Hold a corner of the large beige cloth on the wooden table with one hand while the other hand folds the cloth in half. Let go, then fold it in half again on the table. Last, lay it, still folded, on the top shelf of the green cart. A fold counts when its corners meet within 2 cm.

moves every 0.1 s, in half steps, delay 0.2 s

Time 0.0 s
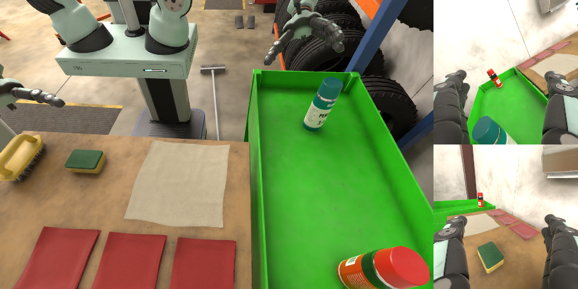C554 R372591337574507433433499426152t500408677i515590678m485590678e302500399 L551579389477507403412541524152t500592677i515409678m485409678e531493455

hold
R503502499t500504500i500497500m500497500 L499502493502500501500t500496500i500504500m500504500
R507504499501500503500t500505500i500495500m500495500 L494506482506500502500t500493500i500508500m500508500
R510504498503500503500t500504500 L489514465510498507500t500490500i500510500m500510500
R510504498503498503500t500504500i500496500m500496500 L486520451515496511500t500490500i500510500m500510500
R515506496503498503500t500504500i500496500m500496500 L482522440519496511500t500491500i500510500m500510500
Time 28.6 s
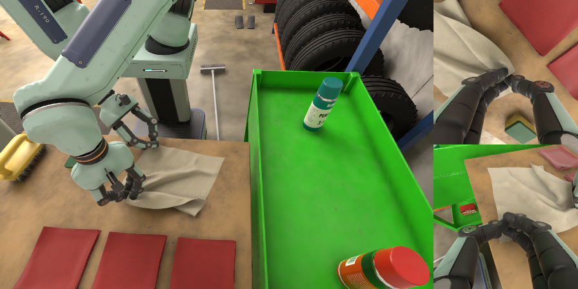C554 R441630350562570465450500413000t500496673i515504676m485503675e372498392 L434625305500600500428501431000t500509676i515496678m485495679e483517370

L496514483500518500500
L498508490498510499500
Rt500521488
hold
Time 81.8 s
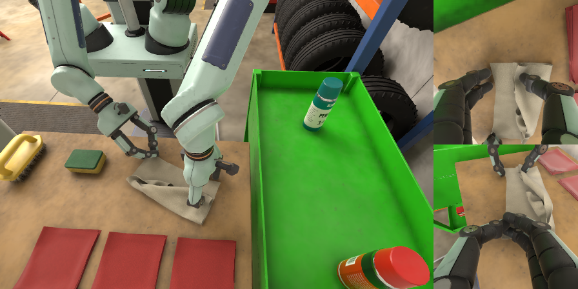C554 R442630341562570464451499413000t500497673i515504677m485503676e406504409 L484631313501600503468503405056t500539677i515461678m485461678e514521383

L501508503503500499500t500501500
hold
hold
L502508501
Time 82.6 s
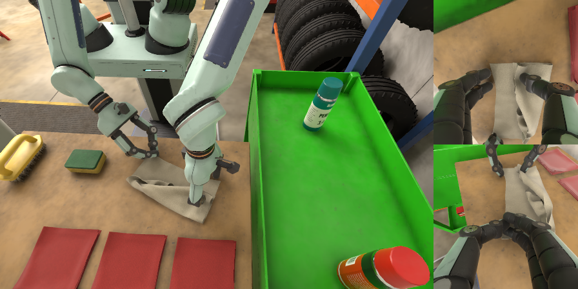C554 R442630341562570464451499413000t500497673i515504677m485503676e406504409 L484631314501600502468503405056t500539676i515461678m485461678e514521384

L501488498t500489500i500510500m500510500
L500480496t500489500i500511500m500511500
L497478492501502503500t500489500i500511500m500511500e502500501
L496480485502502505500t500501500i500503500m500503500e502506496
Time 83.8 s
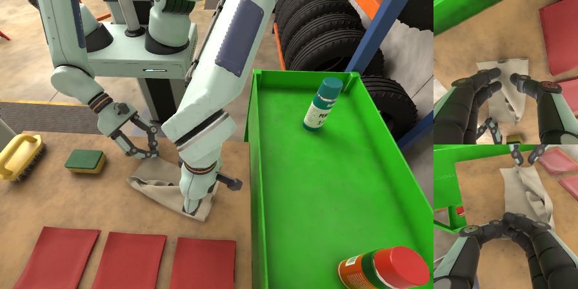C554 R442630341562570464451499413000t500497673i515504677m485503675e406504409 L481624304492599510462506408014t500519676i515483678m485482677e511527379

Lt500507503i500494502m500496502e502516494
Lt500505502
hold
hold
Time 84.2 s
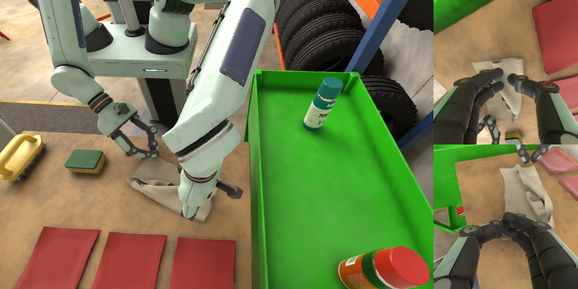C554 R442630341562570464451499413000t500497673i515504677m485503675e406504409 L481623302490599512461507408009t500516676i515485677m485485677e510531376

L503506497
L509512495e507518499
L513522495e511532494
L515526496503500499500e508530497
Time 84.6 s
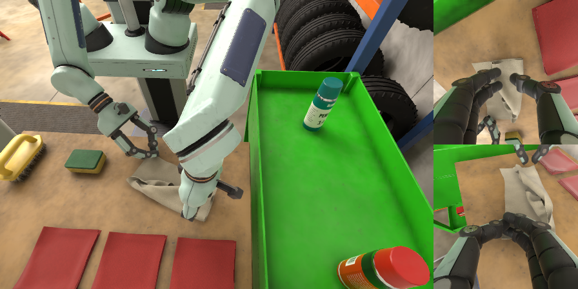C554 R442630341562570464451499413000t500497673i515504677m485503675e406504409 L481624302490599512461507408014t500519677i515482678m485483678e510531376

L512526498e504522495
L503522499
L500518500
L497516501
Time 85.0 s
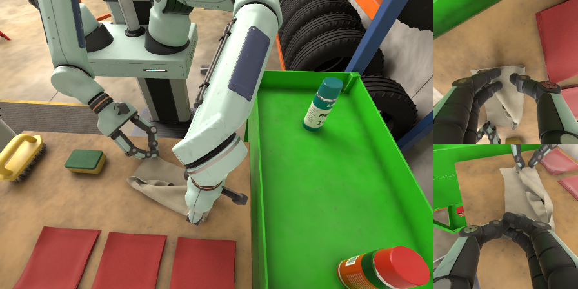C554 R442630341562570464451499413000t500497673i515504677m485503675e406504409 L483629301490599513461508408015t500519677i515482678m485482678e512537375

L497514501
L498510499
hold
hold
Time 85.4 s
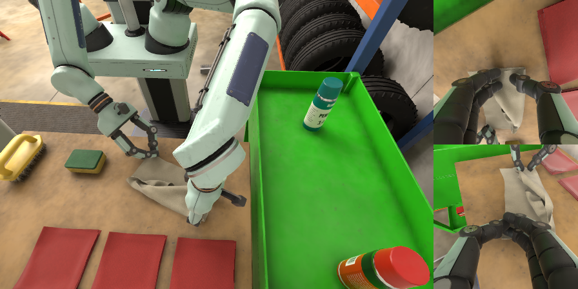C554 R442630341562570464451499413000t500497673i515504677m485503675e406504409 L483631301490599512461508408014t500519676i515482678m485482678e512538375

Lt500502501
hold
Lt500504501i500499500m500498500
L499510502504500500500t500509501i500495500m500494500
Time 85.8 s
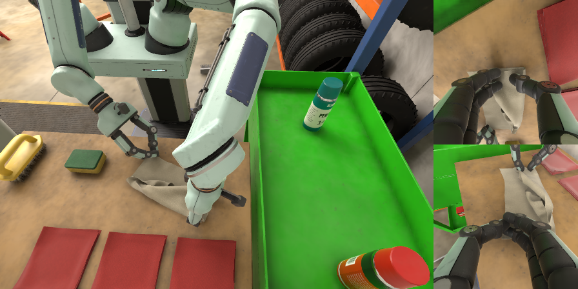C554 R442630341562570464451499413000t500497673i515504677m485503675e406504409 L483631301490599512461508408014t500518676i515482678m485482678e512539375

L501510503505502498500t500514501i500490500m500491500
L502510505t500518501i500485500m500489500
L502508505500500500500t500522501i500481500m500489500
L504508506t500523501i500482500m500491500
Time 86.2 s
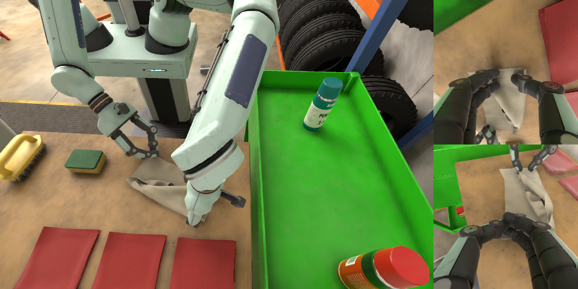C554 R442630341562570464451499413000t500497673i515504677m485503675e406504409 L483631301491599514461510409024t500523675i515477677m485476678e511539374

L504510506499500502500t500519501i500493500m500494500
L503510508t500513501i500502500
L503510508500500500500
L502510505500500500500t500505502
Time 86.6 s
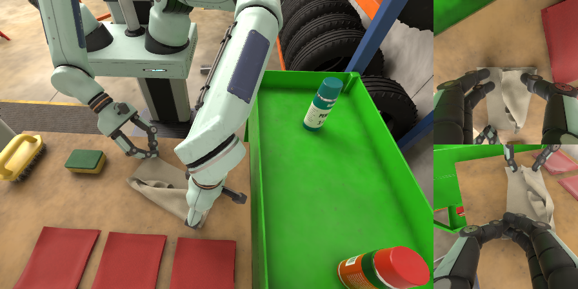C554 R442630341562570464451499413000t500497673i515504677m485503675e406504409 L484631303490599512461508408056t500541675i515459678m485466678e513538376

L502510505t500503502i500502500
L503510508502500501500t500500502
L503510508t500499502
L503510508t500496501
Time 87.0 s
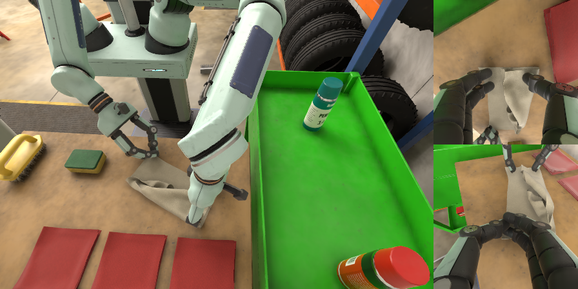C554 R442630341562570464451499413000t500497673i515504677m485503675e406504409 L484631304490599510461505408059t500546676i515464678m485465678e515537378

L503510508503500499500t500493501
Lt500492500
Lt500492500
Lt500493499
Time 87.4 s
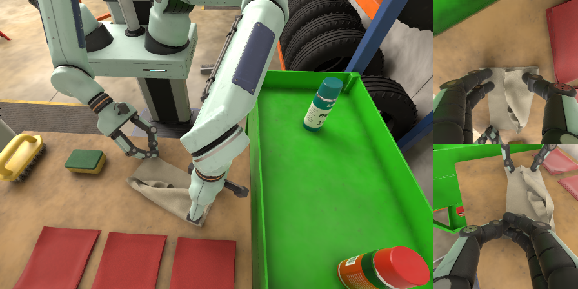C554 R442630341562570464451499413000t500497673i515504677m485503675e406504409 L484631305489599509461504408057t500544678i515464678m485465678e517536379

Lt500493499
hold
hold
hold
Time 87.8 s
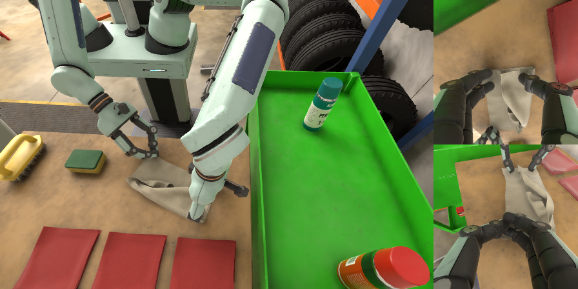C554 R442630341562570464451499413000t500497673i515504677m485503675e406504409 L484631305489599509461504408050t500537677i515464678m485465678e517536379

hold
L501504503
L501496503t500499500
L502486501504500502500
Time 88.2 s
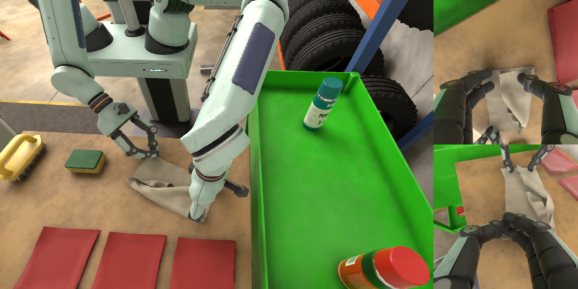C554 R442630341562570464451499413000t500497673i515504677m485503675e406504409 L484631305489599509461504408048t500535676i515464678m485465678e517536379

L501476498504500506500t500501500
L501476498505500513500t500502500
L501484498508500521500e516534503
L503492497510500528500e520556498
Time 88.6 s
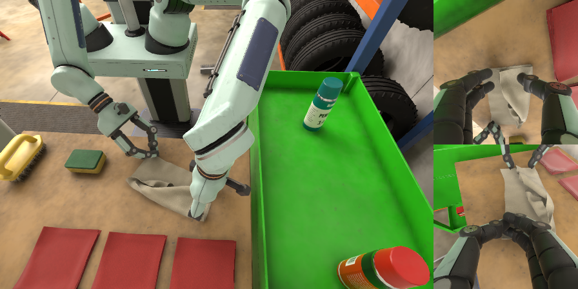C554 R442630341562570464451499413000t500497673i515504677m485503675e406504409 L484628305486598511461505408048t500535676i515464678m485465678e517535379

L503498497510500533500t500501500e520568498
L499498497510498533500e517574496
L498498499511498531500e513590495
L501498498510500528500e504600491
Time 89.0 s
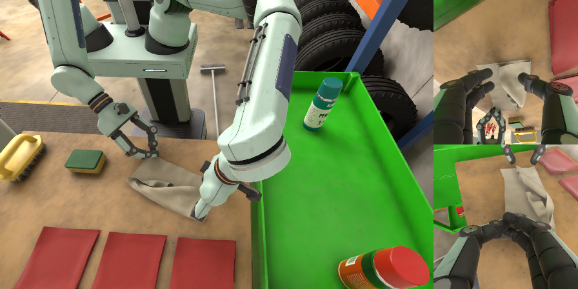C554 R442630341562570464451499413000t500497673i515504677m485503675e406504409 L484625305469594516460503408049t500536676i515464678m485465678e520544379

Re504512495 L501500498510500528500e493600491
Rm500483492 L501502498508498523500e487584490
L500502500506498516500e486560492
L502502501505500509500
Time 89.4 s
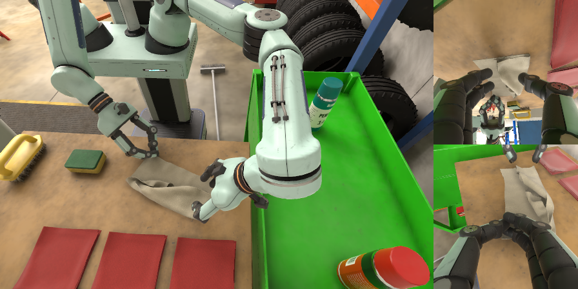C554 R442630341562570464451499413000t500497673i515504677m485503675e406504409 L484624305450584522460500408050t500537676i515464678m485465678e521563378

hold
hold
hold
L492498499499496497500
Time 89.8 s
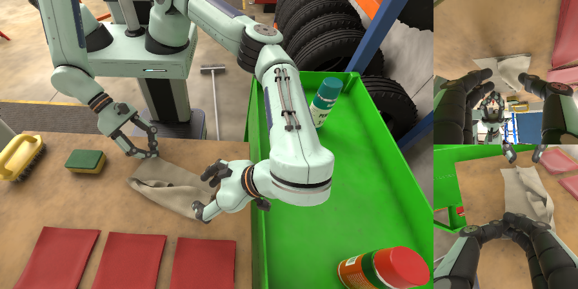C554 R442630341562570464451499413000t500497673i515504677m485503675e406504409 L484624305444579524461500408050t500537676i515464678m485465678e519571377

L485492500499492493500
L474484504498486484500e528488521
L465480505498480480500e531482524
L456476505497476477500e527476523
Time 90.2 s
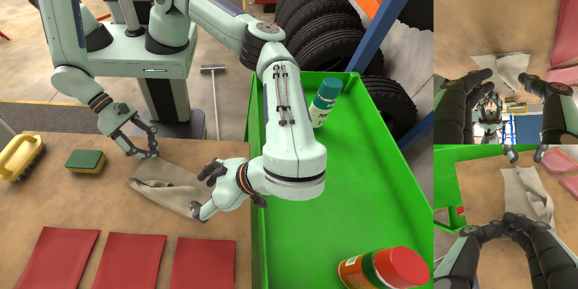C554 R442630341562570464451499413000t500497673i515504677m485503675e406504409 L482623305446581522465501406050t500537676i515464678m485465678e521570378

L455478504497474477500e520466515
L449484507497474477500e513464510
L446492509497474477500
L442494512499472478500
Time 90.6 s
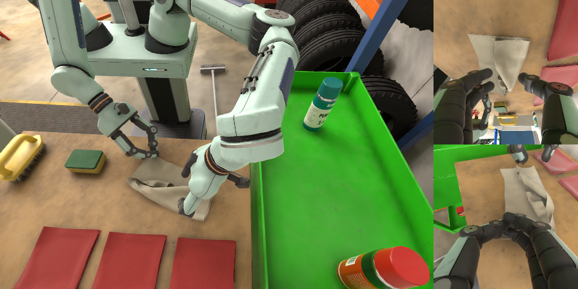C554 R442630341562570464451499413000t500497673i515504677m485503675e406504409 L474619306456589513480504402050t500537676i515464678m485465678e526565382

L441496512499472478500
L438498513499472478500e478460484
L436500512499472478500
L439500511499474478500
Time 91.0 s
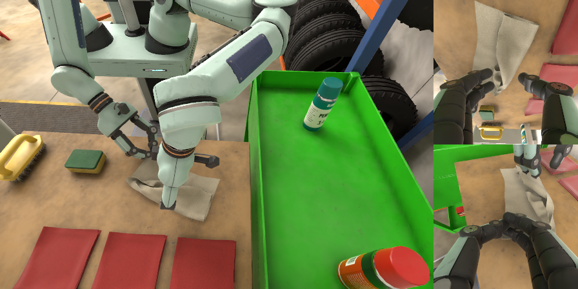C554 R442630341562570464451499413000t500497673i515504677m485503675e406504409 L461618308473596503503504400050t500537676i515464678m485465678e526555382

L444500509498476480500
L457500508498480484500
L472500505500486489500e473480486
L486498503500494496500
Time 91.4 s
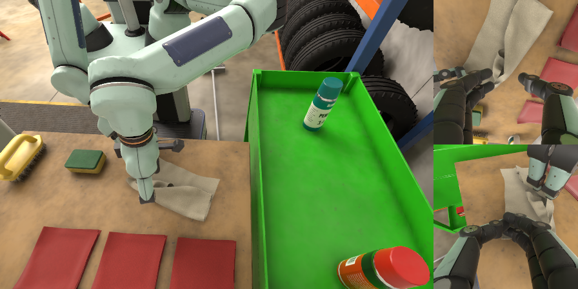C554 R442630341562570464451499413000t500497673i515504677m485503675e406504409 L448618310488599498522501403050t500537676i515464678m485465678e518545377

hold
hold
hold
R500510504 L503504499501496503500t500498500i500501500m500502500
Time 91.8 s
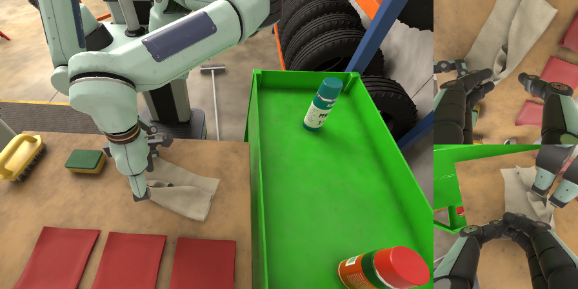C554 R442630341562570464451499413000t500497673i515504677m485503675e406504409 L446618311492600497527500404050t500537676i515464678m485465678e514543375

R498502506 L505506498502490505500t500495500i500504500m500505500
R491488511 L509508499505482509500t500492500i500508500m500509500
R480474517 L510510502507474514500t500490500i500510500m500510500
R459466526m500483491 L514512504506470516500t500495500i500511500m500505500e528516516
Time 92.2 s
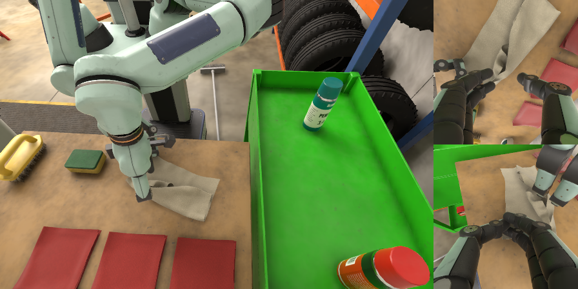C554 R442630342561571465451499413000t500497673i515504677m485503676e406504410 L447619311489599498531501405044t500533676i515467678m485468678e515543376

R441468536 L514514502506470516500t500495500i500504500m500505500e530522517
R434472543 L512518498505476513500t500496500i500504500m500504500
R434474543t500517490i500485492m500486493 L509518495502482510500t500494498i500503499m500505498
R446480534t500512493i500489494m500490495 L505520493502490505500t500499500i500501500m500501500
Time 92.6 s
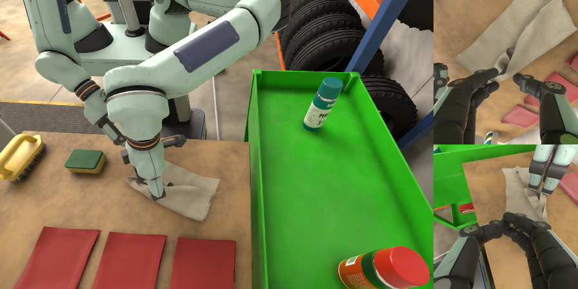C554 R432623348561571465451499413000t500497673i515504677m485503676e400496412 L449621311479598500550510414027t500525676i515476678m485476678e520546379

R465488522t500507496i500493497m500495497 L504524491t500498500i500501500m500502500
R483496510t500501499i500497499m500499500 L504526491t500493498i500505499m500506499
Rt500496501i500502500m500504501 L503522493t500501500i500499500m500500501
Rt500495501i500502500 L502520496t500503501i500499501m500498501
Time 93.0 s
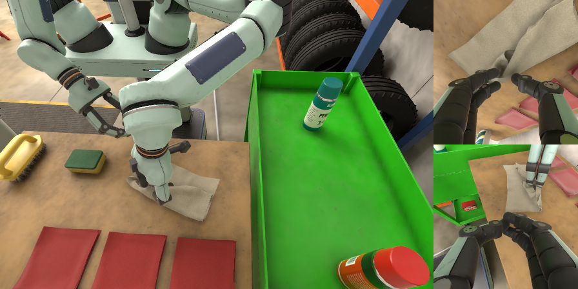C554 R422619354561571465451499413000t500496674i515504677m485503676e393490414 L450626309476597500555513417020t500522676i515479677m485479678e522549379

Rm500504501 L499518497e501520498
Rt500496501i500502501 L501518498
Ri500501501 L501516498
L501512498
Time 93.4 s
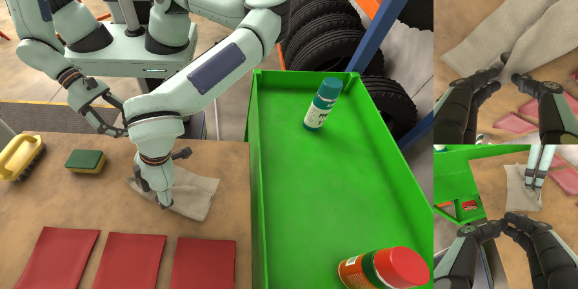C554 R422619354561571465451500413000t500493674i515506677m485506677e393490414 L450630308476597500555513417021t500522676i515478678m485479678e521553379

Rt500509496i500492497m500493497 L500512500
Rt500520490i500484492m500484493
Rt500524486i500481489m500481490
Rt500517491i500486493m500487494 Lt500503502
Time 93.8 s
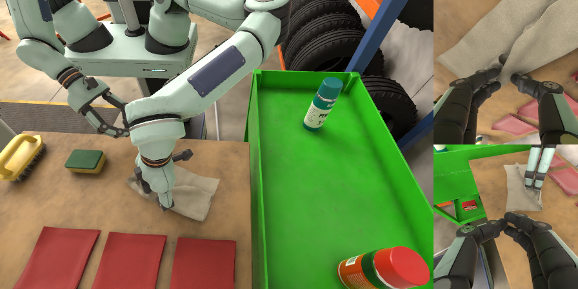C554 R422619354561571465451500413000t500494673i515505677m485505677e393490414 L451631308476597499555512417020t500521675i515478678m485479678e521554378

Rt500510495i500491496m500492496
Rt500504498i500496499m500496499 Lt500506502i500499500m500498500
Rt500499500i500501500m500501500 L498510504t500511502i500494500m500494500
Rt500495501i500503501m500503501 L498510504502504501500t500516502i500490500m500491500
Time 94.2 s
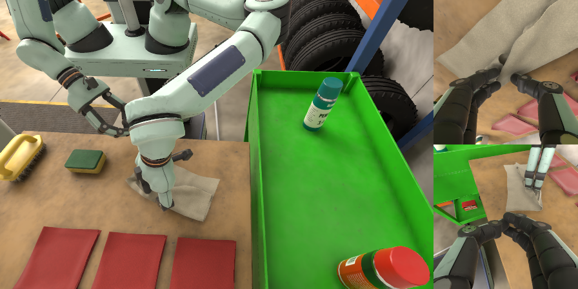C554 R422619354561571465451500413000t500496673i515504676m485504676e393490414 L451631308476597499555512417020t500521676i515478678m485479678e521554379

Rt500496501m500503501 L498510506500506500500t500521502i500488500m500490500
L499510506498508499500t500525502i500489500m500489500
Rt500503499i500497499m500497499 L499512506498508499500t500527501i500490500m500489500
Rt500514494i500489495m500488495 L501512507500506500500t500524501
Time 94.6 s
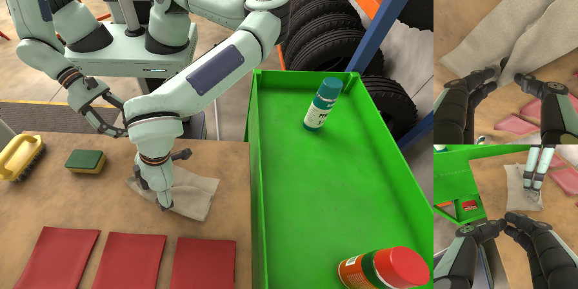C554 R422619354561571465451500413000t500491674i515507678m485507677e393490414 L450631309476597498552511416040t500531676i515468678m485469678e522554379

Rt500524487i500481490m500481490 L501514507501506498500t500519501
Rt500520489i500484492m500483492 L501514507501506498500
Rt500513493i500489495m500489495 L500512504502506501500t500500501i500504499m500504499
Rt500507496i500494497m500494497 L500512504502504501500t500487499i500509498m500510498
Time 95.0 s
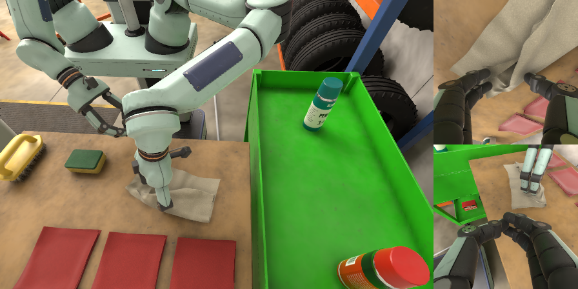C554 R422619354561571465451500413000t500496673i515504676m485504676e393490414 L450631311478597497548508413067t500549676i515460678m485460678e522553379

Rt500501499i500498499m500498499 L499512506502504501500t500477497i500515497m500516497
Rt500496501i500503501m500503501 L498512510504504502500t500474496i500516497m500516497
Rt500496501i500503501 L498508510504504502500t500484497
Rt500497501 L499506508502504501500t500495500i500506500m500506500
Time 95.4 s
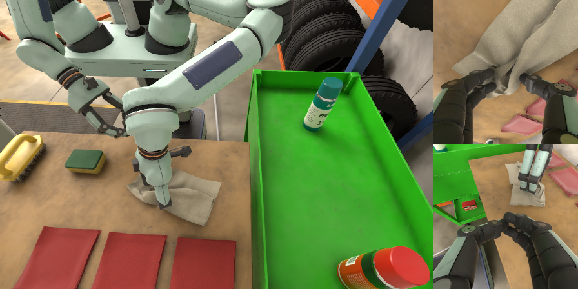C554 R422619354561571465451500413000t500494673i515505677m485505677e393490414 L450631311478598496546507411040t500534674i515471676m485472676e523553380

Rt500498501 L498504506500504500500t500501502i500502502m500502501
Rt500504499i500497499m500497499 L498504504t500503503m500500502e502508501
Rt500515494i500488495m500488495 Lt500503502e502510501
Rt500523487i500480490m500481490 Li500498502
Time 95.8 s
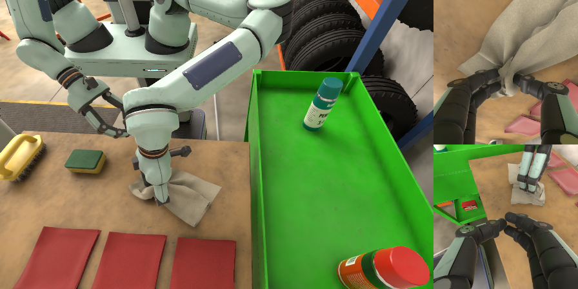C554 R422619354561571465451500413000t500491674i515507678m485507677e393490414 L449632313478598497543507410023t500525674i515480675m485480676e523553380

Rt500517491i500485493m500486493 Lm500500501
Rt500510495i500491496m500491496 Lt500503502i500498502
Rt500504498i500496498m500496498 Lt500504502m500499501
Rt500499500i500501500m500501500 L501506503
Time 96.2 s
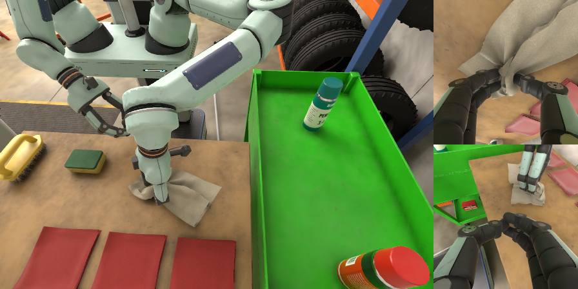C554 R422619354561571465451500413000t500496673i515504677m485504676e392490414 L449631313478598497543507410023t500526675i515481676m485479677e523554380

Rt500496501i500503501m500503501 L500504500t500503501i500498502
L500504500m500501500
Rt500497501 L500502500
hold
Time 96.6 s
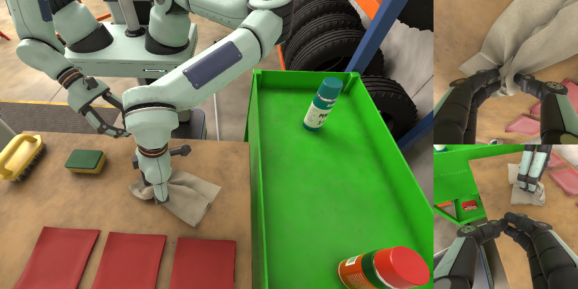C554 R422619354561571465451500413000t500493674i515506677m485506677e392490414 L449631313478598497543507410025t500527676i515481677m485478678e523554380

Rt500509496i500492497m500492497
Rt500520490i500484492m500484492
Rt500524487i500481490m500481490
Rt500517491i500486493m500486493
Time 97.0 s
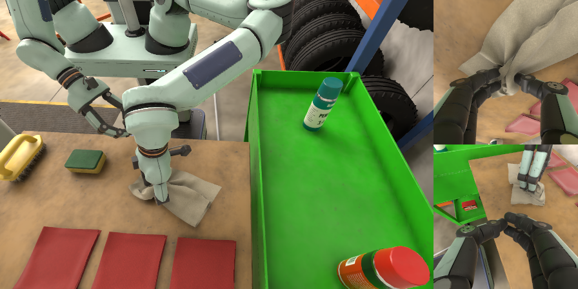C554 R422619354561571465451500413000t500494673i515505677m485505677e392490414 L449631313478598497543507410026t500528676i515481677m485479678e523554380

Rt500510495i500491496m500491496
Rt500504497i500496498m500496498
Rt500498500i500501500m500500501
Rt500495501i500503501m500503501
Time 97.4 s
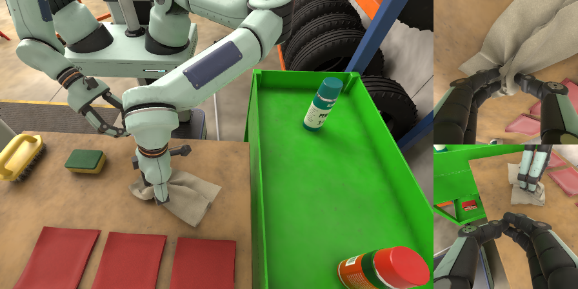C554 R422619354561571465451500413000t500496673i515504677m485504676e392490414 L449631313478598498543507410026t500528676i515481677m485479678e523554380

hold
hold
Rt500504499i500497499m500497499
Rt500515494i500488495m500488495 Li500498501m500499500
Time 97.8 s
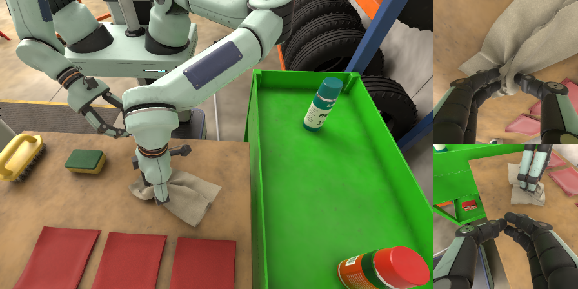C554 R422619354561571465451500413000t500491674i515507677m485507677e392490414 L449631313478598498543507410026t500528676i515481677m485479678e523554380

Rt500524487i500481490m500481490 L499500502t500505501i500493502m500494501
Rt500520489i500483491m500483491 L499498502t500511501i500484502m500485501
Rt500513493i500489494m500489494 L500496500t500514501i500479501m500481500
Rt500507496i500493497m500494497 L500494500t500512500i500481500m500484500
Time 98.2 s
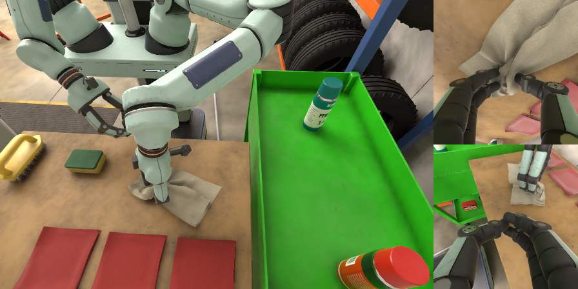C554 R422619354561571465451500413000t500496673i515504676m485504676e392490414 L449631313478598498543507410032t500531676i515478678m485476678e523554380

Rt500501499i500498499m500498499 L500492500i500487499m500491499
Rt500496501i500502501m500502501 L500492500t500502500i500496500
Rt500496501i500503501m500503501 L500492500
Rt500497501 L500494500
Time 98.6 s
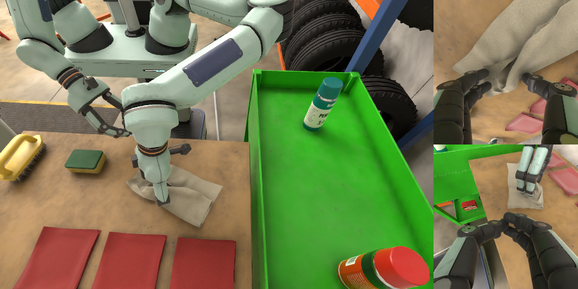C554 R422619354561571465451500413000t500495673i515505677m485505677e392490414 L449630313478597498543508410064t500544677i515457678m485459678e523553380

L500496500i500501500
Rt500504499i500497499m500496499
Rt500515494i500488495m500488495
Rt500523487i500480490m500481490
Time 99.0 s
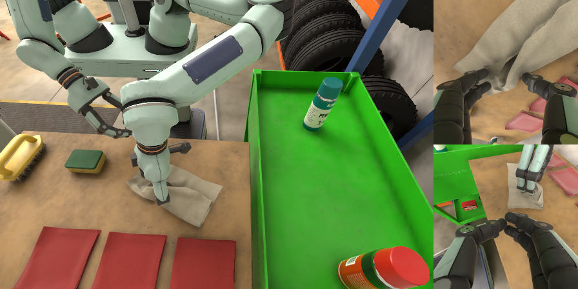C554 R422619354561571465451500413000t500491674i515507677m485507677e392490414 L449629313478598497543507410064t500544677i515457678m485458678e523552381

Rt500517491i500485493m500485493
Rt500510495i500491496m500491496
Rt500504498i500496498m500496498
Rt500499500i500501500m500500501
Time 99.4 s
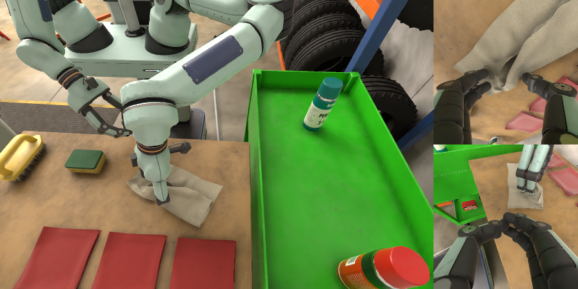C554 R422619354561571465451500413000t500496673i515504677m485504676e392490414 L449629313478597498543507410064t500544677i515457678m485457678e523552381

Rt500496501i500503501m500503501 L500498500t500498500i500502500m500501501
L502492496t500495500i500505500m500505501
L506486492t500495500i500505500m500505500
Rt500499501 L511474485t500495500i500506500m500506500e498494499
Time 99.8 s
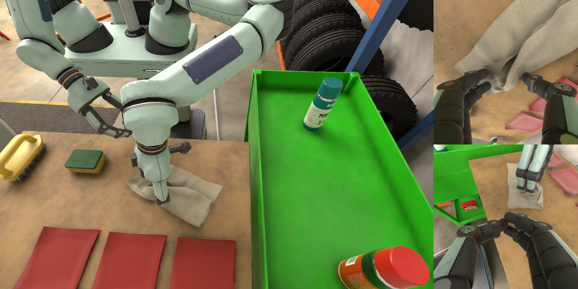C554 R422619354561571465451500413000t500493674i515506677m485506677e392490414 L449628313478597498543508410064t500544677i515457678m485458678e523552381

Rt500509497i500492497m500492497 L515466480t500494500i500506500m500506500
Rt500519490i500484492m500484492 L516466478499504497500t500494500i500506500m500505500
Rt500523487i500480490m500480490 L515472480497510497500t500494500i500506500m500506500
Rt500517491i500486493m500486493 L509482484496520494500t500494500i500506500m500506500
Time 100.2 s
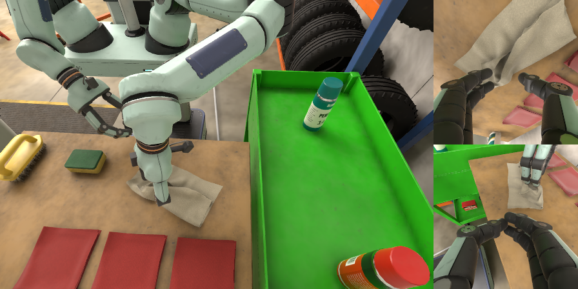C554 R422619354561571465451500413000t500493674i515506677m485506677e393490414 L451624310478597497543508410050t500537677i515464679m485464678e523550380

Rt500510495i500491496m500491496 L507492490496528494500t500494500i500506500m500506500
Rt500505497i500496498m500496498 L502500490494532493500t500494500i500506500m500506500e489514489
Rt500499500i500501500m500501500 L501502492493532491500t500494500i500506500m500506500e489516489
Rt500496501i500503501m500503501 L503502493493534491500t500494500i500506500m500506500
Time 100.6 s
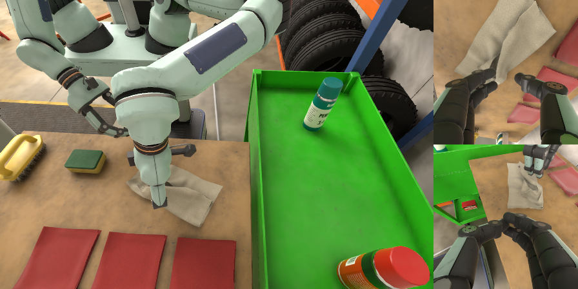C554 R422619354561571465451500413000t500496673i515504676m485504676e393490414 L454619307481598498531504405035t500529677i515471678m485471678e521548379

L503502493493534491500t500494500i500506500m500506500
Rt500497501 L503502493493534491500t500494500i500506500m500506500
L503500493493534491500t500494500i500506500m500506500
Rt500509496i500493497m500492497 L501500494492534492500t500494500i500506500m500506500e494514493
